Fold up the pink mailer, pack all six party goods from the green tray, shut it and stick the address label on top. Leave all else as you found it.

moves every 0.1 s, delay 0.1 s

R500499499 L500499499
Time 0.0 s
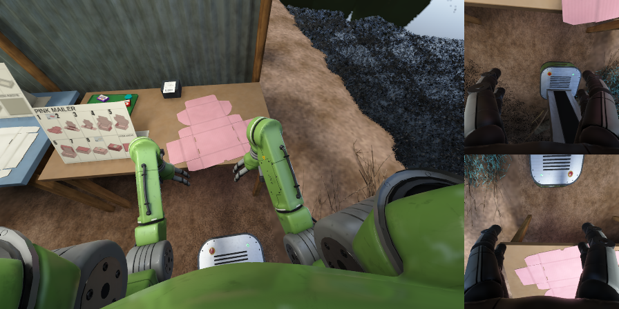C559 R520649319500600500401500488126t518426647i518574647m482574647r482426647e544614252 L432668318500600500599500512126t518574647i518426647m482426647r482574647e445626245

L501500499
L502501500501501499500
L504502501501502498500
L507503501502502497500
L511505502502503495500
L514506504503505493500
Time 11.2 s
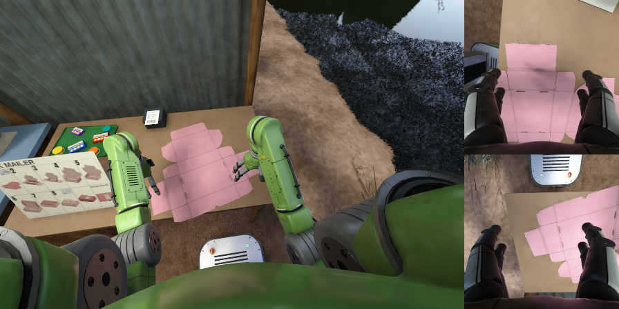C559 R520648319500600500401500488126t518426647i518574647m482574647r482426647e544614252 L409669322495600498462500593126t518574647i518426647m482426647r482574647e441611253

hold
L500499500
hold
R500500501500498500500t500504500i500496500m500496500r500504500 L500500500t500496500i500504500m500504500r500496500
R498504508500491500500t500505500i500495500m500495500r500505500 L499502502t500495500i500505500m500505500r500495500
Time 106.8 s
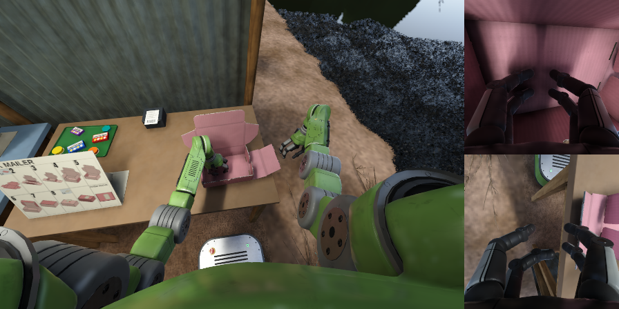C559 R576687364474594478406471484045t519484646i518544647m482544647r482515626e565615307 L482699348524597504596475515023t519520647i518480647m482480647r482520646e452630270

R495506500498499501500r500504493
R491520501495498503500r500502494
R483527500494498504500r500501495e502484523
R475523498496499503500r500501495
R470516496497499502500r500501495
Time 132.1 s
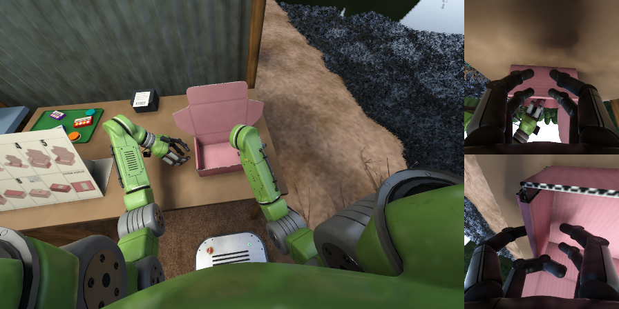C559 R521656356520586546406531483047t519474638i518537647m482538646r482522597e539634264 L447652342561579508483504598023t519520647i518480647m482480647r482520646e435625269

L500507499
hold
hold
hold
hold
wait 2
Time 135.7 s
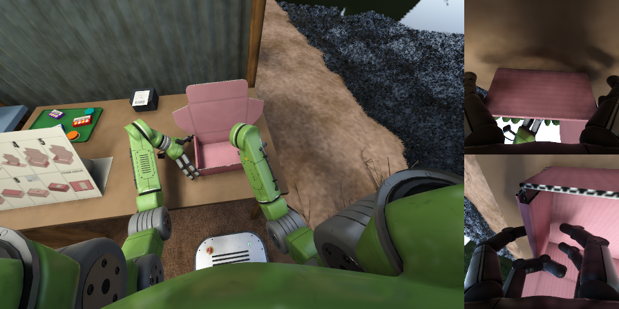C559 R521655356520586546406531483047t519474638i518537647m482538646r482522597e538634264 L458660345561579508483503598126t519601627i518399629m482398629r482602629e439630268

hold
Lt500498501i500502501m500502501r500498501
Lt500493506i500506503m500506503r500491505
Lt500495504i500506503m500506503r500488507
Lt500495504i500506503m500499499r500501499
Lt500495504i500504503m500496498r500505497
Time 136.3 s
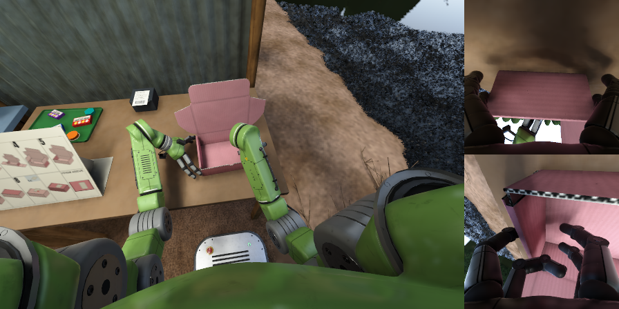C559 R521655356520586546406531483047t519474638i518537647m482538646r482522597e538634264 L459660345561579508483503598126t519595632i518406634m482405633r482594633e439630268

hold
Lt499500500i500504502m500505503r500495503
Lt500494503i500514507m500517510r500483510
Lt500499501i500500499m500503501r500496502
Lt500499501i500502501m500503502r500497502
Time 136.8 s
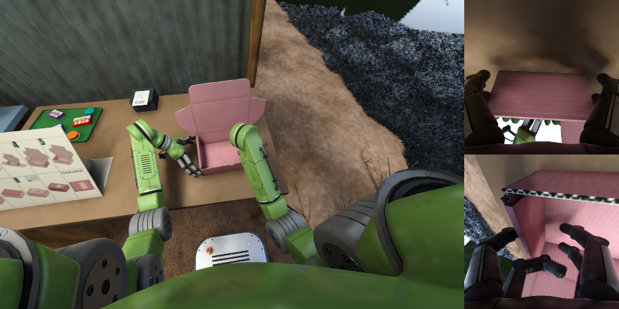C559 R521655356520586546406531483047t519474638i518537647m482538646r482522597e538634264 L459660345561579508483503598126t518589636i518416639m482407634r482593634e439630268

Rt499502498 Lt500493503i500513505m500515508r500485508
Lt500484507i500528510m500528513r500472513
Lt500487506i500523508m500525512r500475512
Lt500509496i500482492m500500499r500500499
Lm500489494r500508495
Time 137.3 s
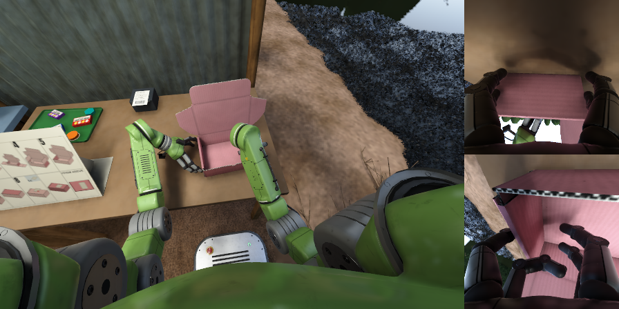C559 R521655356520586546406531483051t518470638i518537647m482538646r482522597e538634264 L458660345561579508482503598123t518576642i518437647m482422643r482581641e439630268

Lm500485491r500511493
Lm500491494r500505497
Lm500495497r500501500
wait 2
Lm500499500
Lm500501500
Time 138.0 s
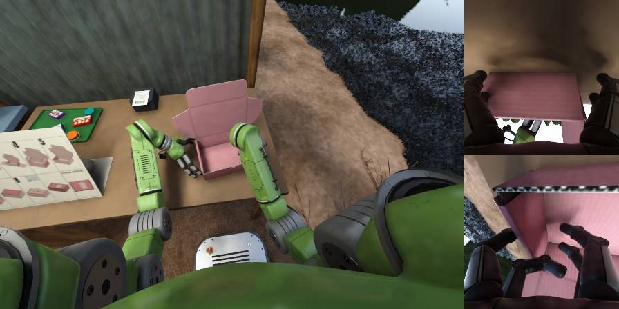C559 R521655356520586546406531483047t518474637i518537647m482538646r482522597e538634264 L459660345561579508483503598126t518591636i518410636m482405633r482591636e439630268

Lm500502501
Lm500503502
hold
L501499499500500500500m500503502
hold
R501497499 L500499499500501500500m500504502
R502493499 L499499498500502500500m500504502
R502485499 L497500497500503500500m500504502
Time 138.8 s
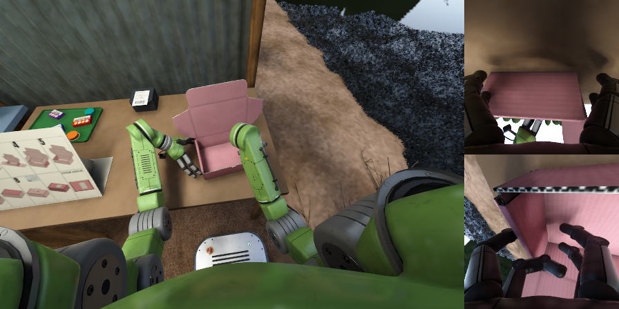C559 R521655356520586546406531483047t518474637i518537647m482538646r482522597e538634264 L459660345561579507484504599126t518591636i518410636m482408635r482591636e439630268

R501475498500500501500 L497500497500504500500m500502501
R499467495501499503500 L497500497500504500500m500499500
R498462492502498505500 L497499496500504500500
R497467492501498505500 L497499497500503500500
R498481495500499503500
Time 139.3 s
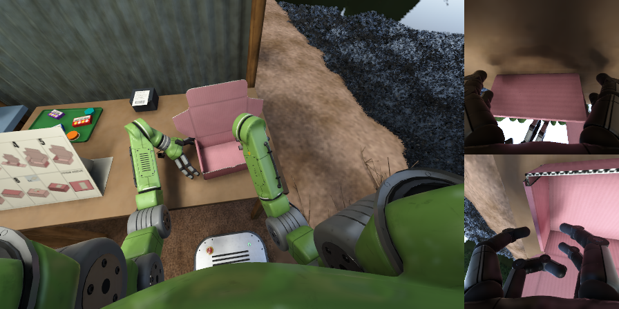C559 R521641354516586548405527482046t518476636i518537647m482538646r482522597e538630266 L457660344562579503490504599126t518591636i518410636m482410636r482591636e438629269

hold
R501500500500500500500
hold
hold
R485500483501498504500t500472510i500495500m500496501r500485534 L500499498
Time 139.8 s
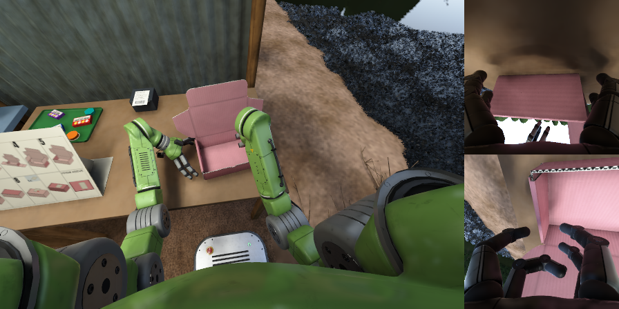C559 R520637353513587548405525481046t518476636i518537647m482538646r482522597e537628267 L457660343562579502491504600126t518591636i518410636m482410636r482591636e438629270

R470500468502497508500t501465511r500465550
R463500460503496510500i500495500m500495501r500466542
R462500461503496510500t501485501i500495500m500495500r500479519
R462501461502495510500t500492499i500495499m500494499r500497504
R462502462501495510500t500497499i500495500m500494500r500504501
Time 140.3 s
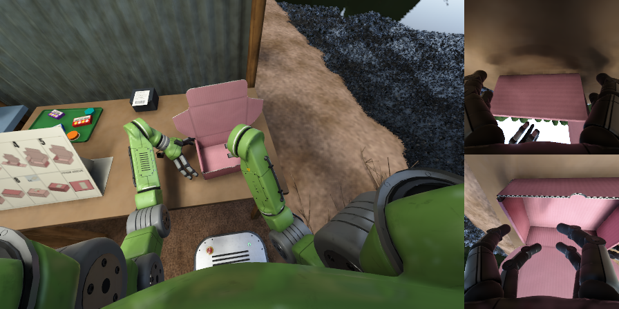C559 R506637340500585552404514478075t519440648i518532647m482532647r482490646e540631258 L457660343562579502491504600126t518591636i518410636m482410636r482591636e438629270

R463501464501496509500t500505499i500495500m500495500r500505500
R462501466502497508500t500512500i500496500m500495500r500504500
R462502471501497506500t500514500i500495500m500494500
R462503477500498504500t500511500i500495500m500494500
R465505483t500508500i500495500m500495500
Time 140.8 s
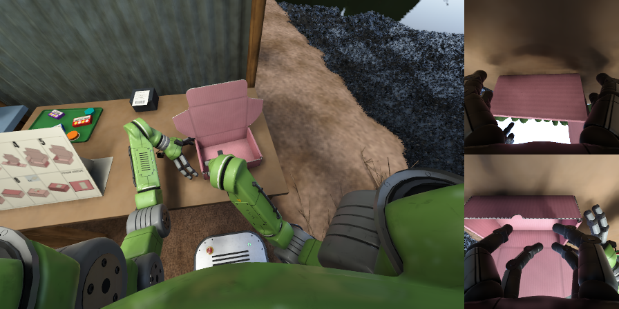C559 R486637323486582555404502472061t519448647i518525647m482524647r482495647e542635253 L457660343562579502491504600126t518591636i518410636m482410636r482591636e438629270

R469508487t500506500i500495500m500494500
R480514493t500505500i500495500m500495500
R492517497t500505500i500495500m500495500
R499512499t500505500i500495500m500494500
Rt500505500i500495500m500494500
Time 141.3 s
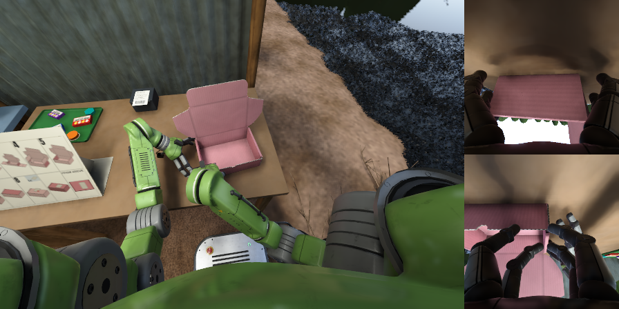C559 R473643318484582554404501471043t519459647i518517647m482516647r482496647e538636254 L457660343562579502491504600126t518591636i518410636m482410636r482591636e438629270

R501500500t500505500i500495500m500494500
Rt500505500i500495500m500494500
Rt500505500i500495500m500494500
Rt500505500i500495500m500494500
Rt500505500i500495500m500495499
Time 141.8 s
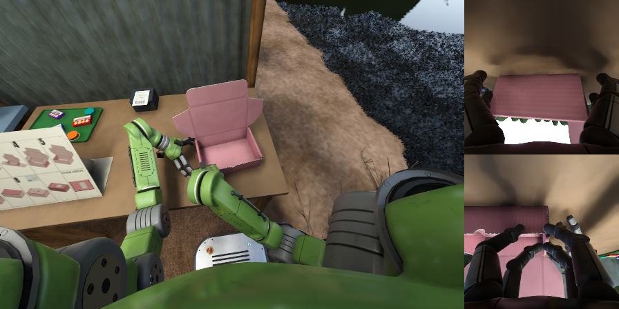C559 R473645318484582554404500471028t519467647i518510647m482509648r482495647e539637254 L457660343562579502491504600126t518591636i518410636m482410636r482591636e438629270

Rt500505500i500495500
Rt500506500
Rt500505500
Rt500506500
Rt500506500
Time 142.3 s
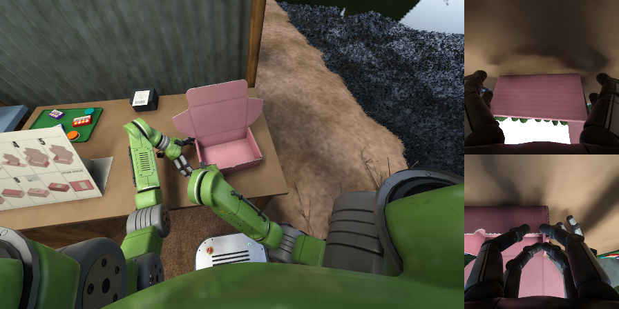C559 R473645318484582554404500471013t519475647i518504647m482507648r482494648e539637254 L457660343562579502491504600126t518591636i518410636m482410636r482591636e438629270

Rt500506500
Rt500506500
Rt500506500
Rt500506500
R500501502t500506500 L501500498
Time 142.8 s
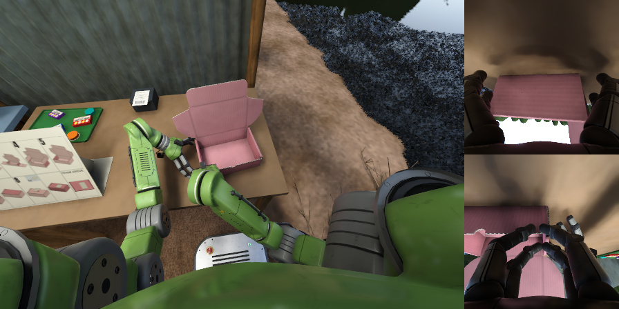C559 R473645318484582554404500471003t519484647i518504647m482507648r482494648e539637254 L457660343562579502491504600126t518591636i518410636m482410636r482591636e438629270

R499503505501500501500t500506500 L502500496
R498503506t500506500 L502500495
R498502505t500506500 L502500495
R499502504t500505498i500494497m500492497r500508497 L502500495
R499502503t500512493i500482490m500481490r500519490 L502499495
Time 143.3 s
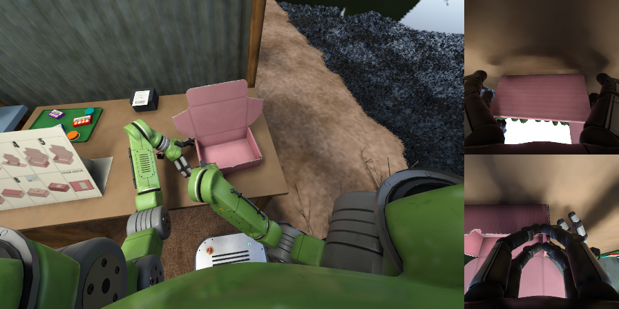C559 R472646320483582555404500471000t519492648i518505647m482507648r482494648e538637254 L457661342562579502491504600126t518591636i518410636m482410636r482592635e439629268

Rt500518490i500474484m500472484r500527484 Lr500496502
Rt499525484i500465475m500463473r500536474 Lr500494504
R501502501m500463474 L501500498501501500500r500493504
R501505502i500466476 Lr500492504
R500506502t500524486m500464475 Lr500491505
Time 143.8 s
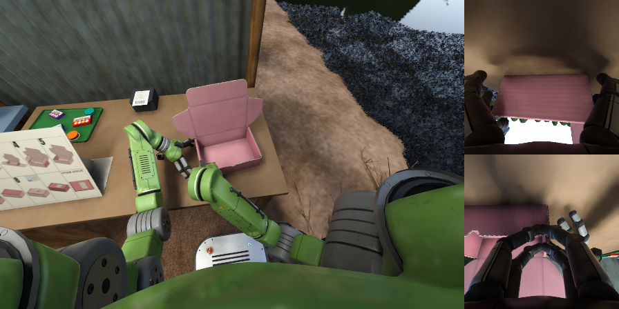C559 R472647321483582555404500471000t519494646i518504646m482505647r482495646e538638254 L458661341562579502491504600126t518591636i518410636m482410636r482595633e439629267

R500507501
R500508501 Lr500492505
R500509502 Lr500491505
Lr500490506
hold
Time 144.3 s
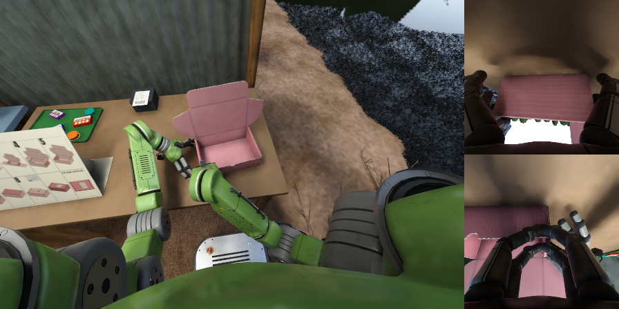C559 R471648322482581556404499471000t519494646i518503646m482504646r482495647e539638255 L457661341562579502491504600126t518591636i518410636m482410636r482593634e438629268

Lr500489506
Lr500488507
hold
R500511502 Lr500487507
R500514503 Lr500487508
Lr500486508
Rm500467477
Lr500485508
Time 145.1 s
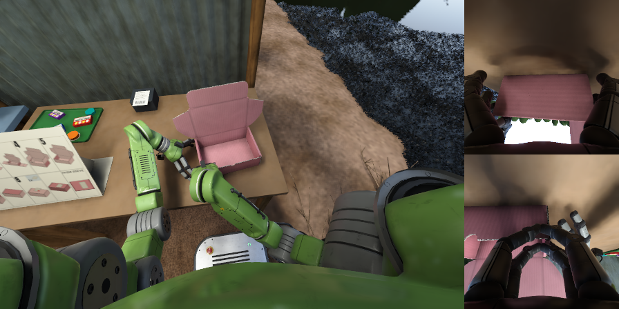C559 R471648322482581556404499471000t519494646i518503646m482503645r482494647e539639255 L457661342562579502491504600126t518591636i518410636m482410636r482593634e438629268

hold
R500512502 Lr500484508
Lr500484509
hold
Rm500468479
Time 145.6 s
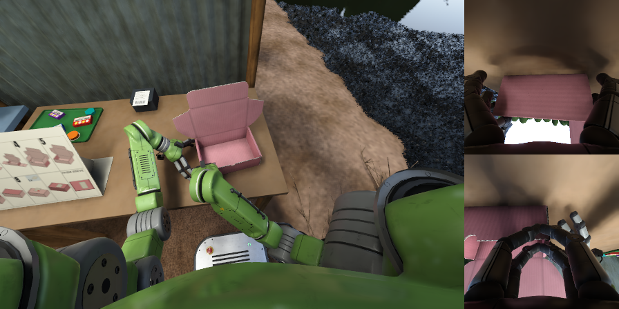C559 R471648322482581556404499471000t519494646i518503645m482502644r482493647e539639254 L457661342562579502491504600126t518591636i518410636m482410636r482592635e438629268

R501510502
R502506501 L500500501r500484508
R502501500 L497500502
R502497500 L488499500r500485508
R502493499 L479498496500501501500
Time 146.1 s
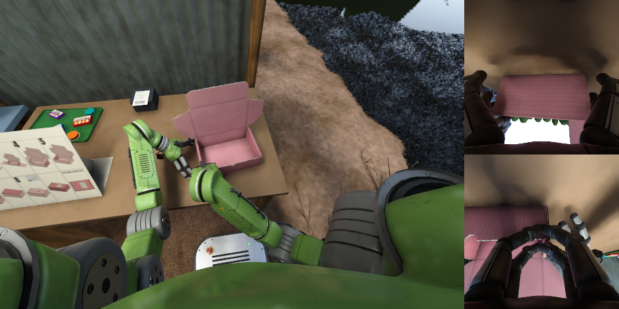C559 R472648322482581555404499471000t519494646i518503646m482502644r482493647e539638254 L457660342562579502491504600126t518591636i518410636m482410636r482587638e438629269

R501492499 L470493491499500504500r500492504
L465489487498500508500r500496502
R498498502500502500500 L468485486497500510500r500500499
R496499506500504500500 L475484486497501511500r500506497
R495499508500505500500 L486489491497501508500r500510494
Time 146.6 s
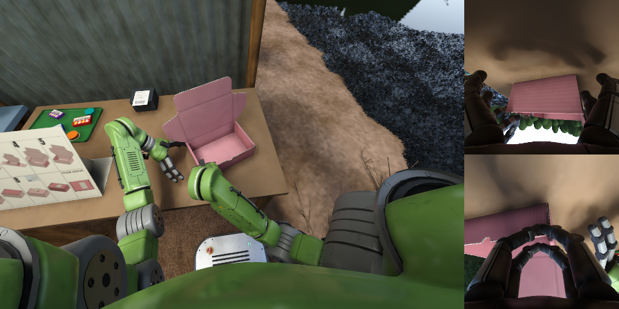C559 R472646322484582555404500472000t519494646i518503646m482502645r482493647e537638255 L442657338555584501491505599126t518591636i518410636m482410636r482578642e435622268

R494499509500505500500 L495496496r500510495
R493499510500505500500
R493500509500505500500
R494500508501505500500
R495499507501504500500 Lr500501499
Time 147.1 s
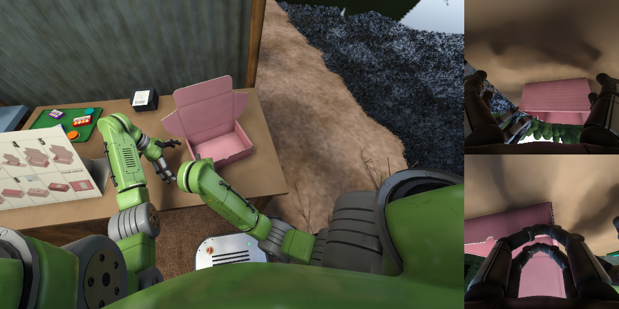C559 R468646327489582556402500481000t519494646i518503646m482502645r482493647e531636259 L438654336549587498491507599126t518591636i518410636m482410636r482590637e435616267

R497499505500503501500 L501499499
R498498503500503501500
R501493498500502500500
R504486494m500468478
R510480495
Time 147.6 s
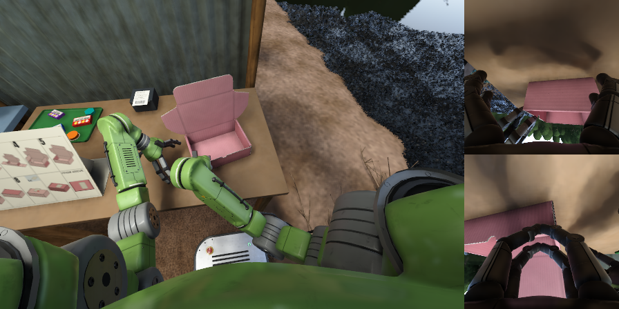C559 R467645329492582557401500487000t519494646i518503646m482502645r482493647e528635261 L438654336549587498491507599126t518591636i518410636m482410636r482590636e435616267

R514478499
R510484501500501500500
R504493500
hold
hold
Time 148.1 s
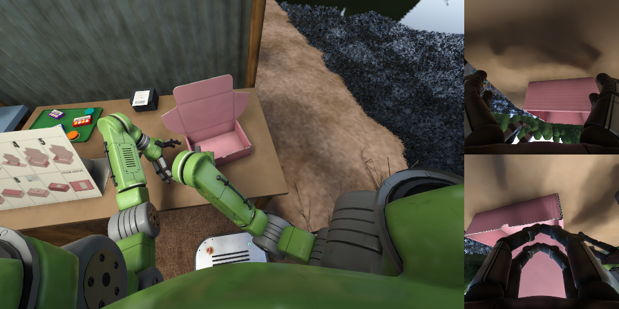C559 R471637329492582557401500487000t519494646i518503646m482502645r482493647e527633261 L438654336549587498491507599126t518591636i518410636m482410636r482590636e435616267

R522500508500495500500 L502500498e501497497
R543500517500491500500 L503501496e502497496
R555501521500490500500 L505502495e502498495
R555501521501490500500e527504489 L505503496e502501496
R553500521501490499500 L504503496
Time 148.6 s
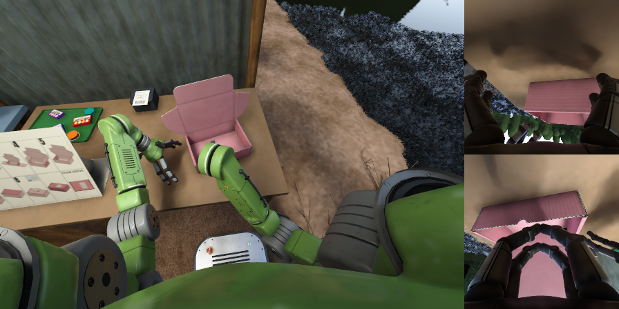C559 R484637334487582556403499477000t519494646i518503646m482502645r482493647e536635259 L439655335549587498491507599126t518591636i518410636m482410636r482590636e436615266

R550500520500491499500 L503502496
R546502518500493499500 L503502496
R542503516501495499500 L503502496
R538505513 L503503496
R532507511 L503503496
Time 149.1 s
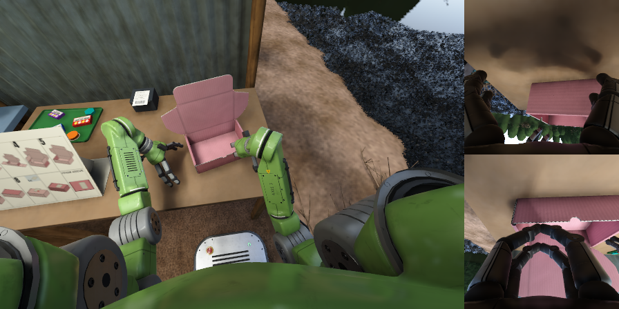C559 R509638344479582553407500463000t519494646i518503646m482502645r482493647e543636255 L440656333549587498491507599126t518591636i518410636m482410636r482590636e437616264

R520513508 L504502496
R508517504 L503502496
R501512501 L502502497
hold
R500500499
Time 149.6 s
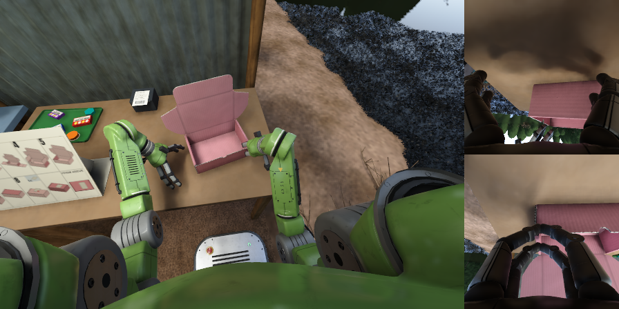C559 R518645348479582553407500463000t519494646i518503646m482502645r482493647e544638253 L441658332549587498491507599126t518591636i518410636m482410636r482590636e438617262

L500499499
R500501499
R499504500499500501500 L502499500
R498507502 L505499501
R499508502 L506499501
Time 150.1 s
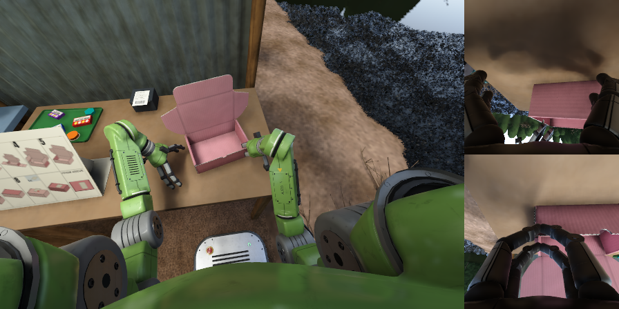C559 R517646348478582553407500463000t519494646i518503646m482502645r482493647e544638253 L442658332549587498491507599126t518591636i518410636m482410636r482590636e438617262

R499507501 L506499501
R500507500 L506499501
R500508500 L505500503
R500508500499502500500 L503500507
R499507500498505500500 L502500511
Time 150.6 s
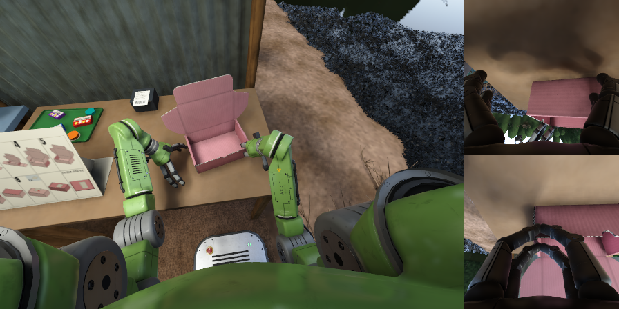C559 R517647350478581554407500463000t519494646i518503646m482502645r482494647e544639253 L445658333549587498491507599126t518591636i518410636m482410636r482590636e438618263

R499507500498506500500 L502499515
R499507500498507500500 L502500517
R499507500498507500500 L503499518
R500507500498507500500 L503499518
R500507499498507500500 L504499517
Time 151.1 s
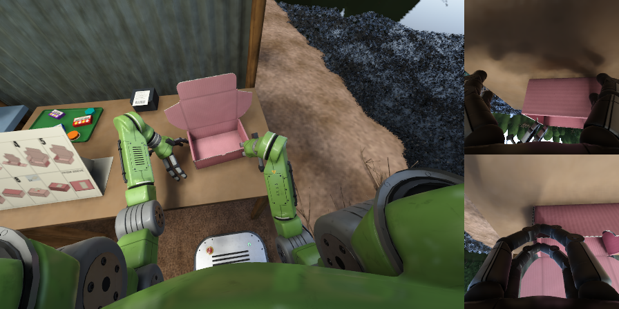C559 R516647350484581556404500473000t519494646i518503646m482502645r482494647e544639253 L446658341549587498491507599126t518591636i518410636m482410636r482590636e437618270

R499507499498508500500 L504500517
R499507499498507500500 L504500516
R500506499498506500500 L504499514
R500506499498505500500 L504499511
R500506499498504500500 L503499507
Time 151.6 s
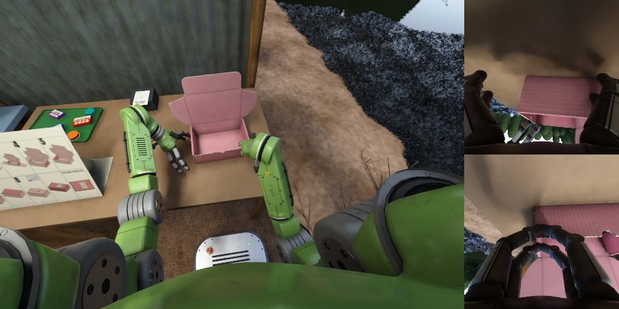C559 R516647350491581558401500485000t519494646i518503646m482502645r482494647e544639253 L448658350549587498491507599126t518591636i518410636m482410636r482590636e436617277

L502499503r500500501
hold
hold
hold
R501502498 L495499499
R502499498 L488498497
